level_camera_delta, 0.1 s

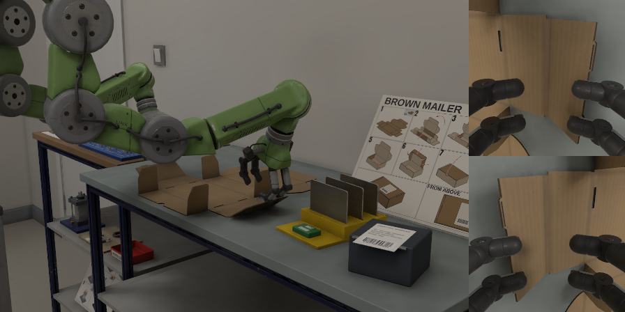R 57 401 1327, -27 91 32, -59 -42 69, 39, tips 18 -28 130, 18 27 130, -18 27 130, -18 -27 130. L -219 399 1656, 27 91 -32, -58 42 70, 39, tips 18 28 130, 18 -27 130, -18 -27 130, -18 27 130. Base. Camera 462, 0 23 97, 100 1 0

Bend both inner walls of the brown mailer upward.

R515534481492500493502t500500500i500501500m500501500r500499500 L484535518508500507502t500501500i500498501m500499501r500501501 B500500500
